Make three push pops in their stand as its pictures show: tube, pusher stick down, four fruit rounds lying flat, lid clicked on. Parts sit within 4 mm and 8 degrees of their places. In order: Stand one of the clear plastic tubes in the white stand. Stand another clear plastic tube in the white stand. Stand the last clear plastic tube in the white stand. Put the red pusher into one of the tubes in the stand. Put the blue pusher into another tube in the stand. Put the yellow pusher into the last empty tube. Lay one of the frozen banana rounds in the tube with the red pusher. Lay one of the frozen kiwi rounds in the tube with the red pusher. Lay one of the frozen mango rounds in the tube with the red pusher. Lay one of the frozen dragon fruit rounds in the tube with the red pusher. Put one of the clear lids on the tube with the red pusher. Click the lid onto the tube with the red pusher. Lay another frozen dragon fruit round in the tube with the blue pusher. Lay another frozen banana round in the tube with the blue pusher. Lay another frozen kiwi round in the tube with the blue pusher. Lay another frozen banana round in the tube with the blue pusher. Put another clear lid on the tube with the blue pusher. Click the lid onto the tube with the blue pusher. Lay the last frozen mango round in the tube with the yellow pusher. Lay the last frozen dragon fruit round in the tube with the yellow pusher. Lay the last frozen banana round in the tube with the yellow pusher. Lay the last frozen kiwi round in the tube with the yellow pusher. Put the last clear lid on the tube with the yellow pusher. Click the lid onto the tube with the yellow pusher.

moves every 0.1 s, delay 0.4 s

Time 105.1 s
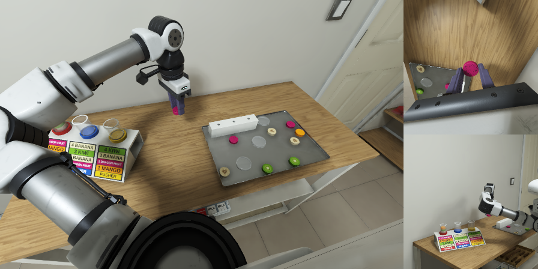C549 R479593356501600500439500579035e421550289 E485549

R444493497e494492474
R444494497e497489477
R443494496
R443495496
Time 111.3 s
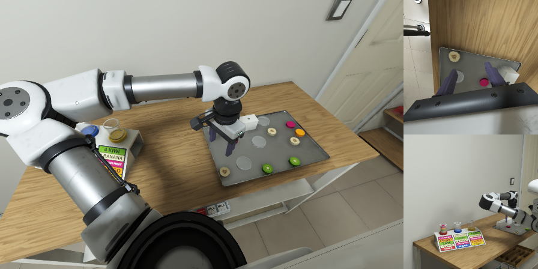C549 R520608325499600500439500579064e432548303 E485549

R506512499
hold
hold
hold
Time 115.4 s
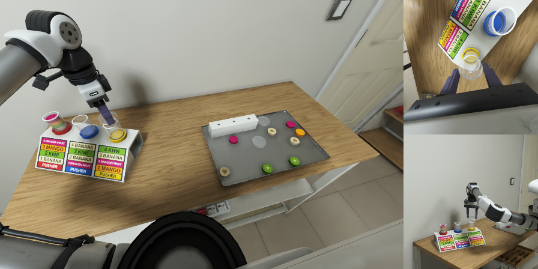C549 R427587342501600500439501579053e410550256 E485549

R444500510
R446505510
R451510509
R465515507
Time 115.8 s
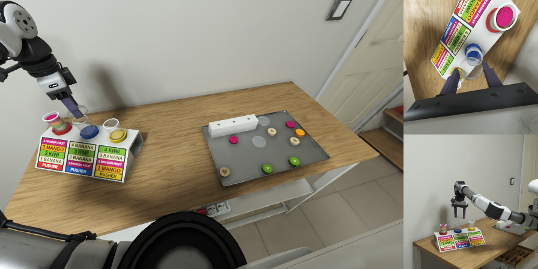C549 R403584347501600500439500579053e411549259 E485549

R480516505
R492511503
hold
hold
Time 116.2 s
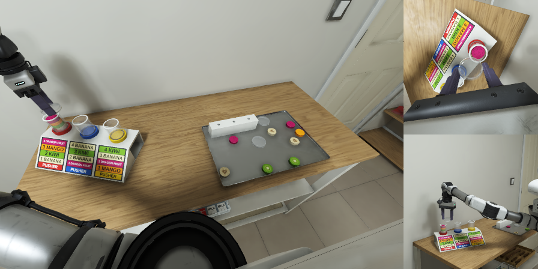C549 R381586351501600500439501579053e412551269 E485549

hold
hold
R500503501
R500506501
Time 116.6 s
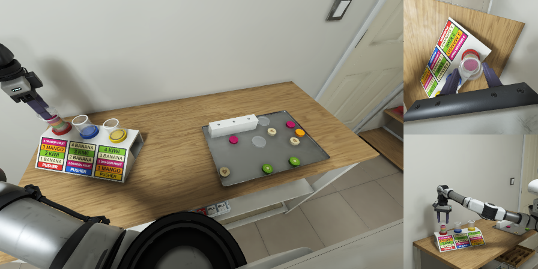C549 R375590352500600500439500579053e412554272 E485549

R500507500
R500505500
R500504500
R500504500
hold
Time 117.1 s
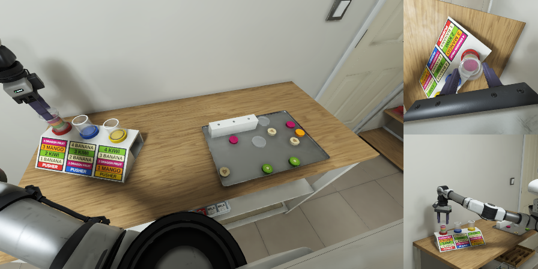C549 R375591353500600500439500579053e412554272 E485549

hold
hold
R500502500
R500504500500500500510
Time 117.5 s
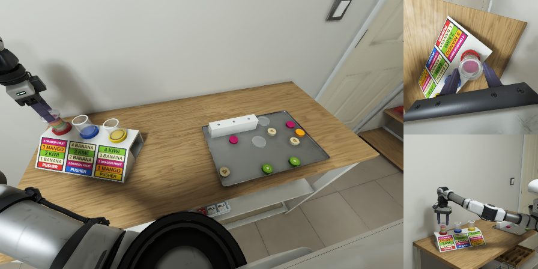C549 R375593352500600500439500579053e412555271 E485549

R500504500500500500509
hold
hold
hold
hold
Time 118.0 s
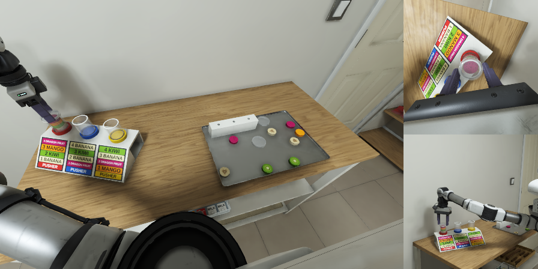C549 R375594352500600500439500579053e411556271 E485549

hold
hold
R500496500
R500492500
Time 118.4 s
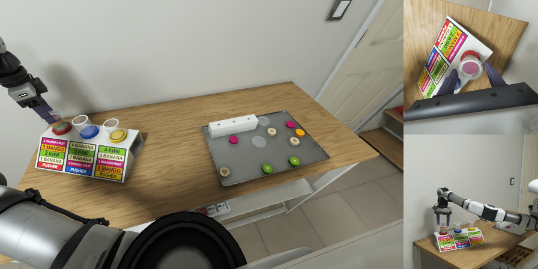C549 R375595352500600500439500579062e411556271 E485549

R501490500
R500492500
hold
R500498500
hold
R500500500500500500466
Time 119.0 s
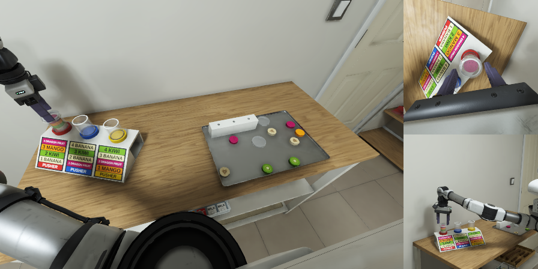C549 R376592352500600500439500579062e412555272 E485549

hold
hold
hold
hold
